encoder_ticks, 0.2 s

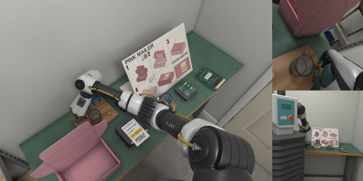R joints 24 36 64 70 -81 -94, 478 -430 863, 18 -5 -98, 30 95 0, 13, tips 17 27 107, 18 66 107, 7 43 74, -9 40 66, -21 39 60. Torso joints 450. Base. Camera 169 -61 1738, 7 -54 -84, -99 -15 1
2322,2459,2773,2840,1121,984,13,17,27,107,18,66,107,7,43,74,-9,40,66,-21,39,60,450,0,0,2048

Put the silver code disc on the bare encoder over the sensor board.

2335,2446,2731,2827,1130,955,13,17,27,107,17,66,107,7,43,74,-9,40,66,-21,39,60,450,0,0,2048
